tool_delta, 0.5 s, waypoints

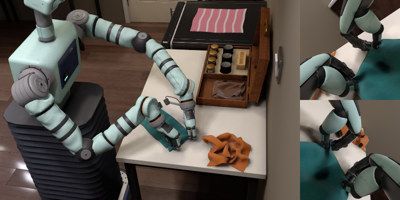R -15 1075 1040, 0 100 0, 82 0 -57, 1, tips 14 35 101, 17 49 104, 3 50 104. L 56 1075 1088, -1 100 0, -24 0 97, 0, tips 14 -36 102, 17 -48 105, 4 -48 105. Base. Camera 1087, -6 62 78, 100 10 0

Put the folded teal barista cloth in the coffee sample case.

R501499493500500500499t501506498i500492497m500496499 L501502495500500500500t500492496i500509497m500503498 B500499500
